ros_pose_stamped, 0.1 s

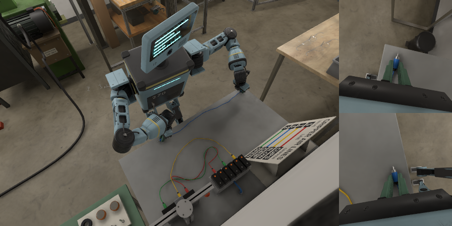R 288 -148 15, 3 -34 -94, -100 -8 0, 14. L 228 550 15, -3 34 -94, 100 9 0, 14. Base. Camera 881 -268 1119, -55 19 -81, 45 89 -10
right_pose: {position: {x: 0.2875, y: -0.1478, z: 0.0147}, orientation: {x: 0.722, y: -0.669, z: 0.129, w: 0.119}}
right_gripper: {position: 0.0137}
left_pose: {position: {x: 0.2280, y: 0.5503, z: 0.0147}, orientation: {x: -0.664, y: -0.728, z: -0.116, w: 0.129}}
left_gripper: {position: 0.0137}
base: {forward: 0.0000, left: 0.0000, turn_left: 0.000}

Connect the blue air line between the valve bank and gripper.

right_pose: {position: {x: 0.2865, y: -0.1434, z: 0.0217}, orientation: {x: 0.722, y: -0.669, z: 0.128, w: 0.119}}
right_gripper: {position: 0.0004}
left_pose: {position: {x: 0.2267, y: 0.5456, z: 0.0207}, orientation: {x: -0.664, y: -0.728, z: -0.113, w: 0.132}}
left_gripper: {position: 0.0000}
base: {forward: 0.0001, left: 0.0000, turn_left: 0.000}
